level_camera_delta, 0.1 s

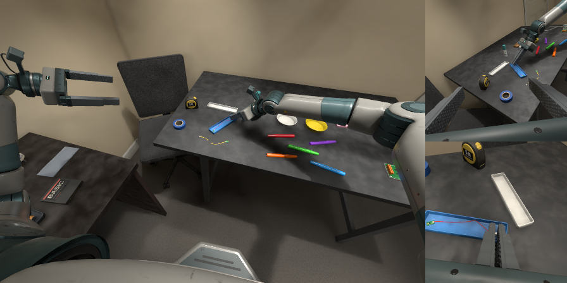R 107 537 631, -48 71 52, 74 0 68, 5. L -349 297 493, 80 37 47, 48 9 -87, 128. Camera 561, 0 76 65, 100 0 0

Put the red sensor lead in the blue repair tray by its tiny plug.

R500500500500500500510 L500500500500500500500
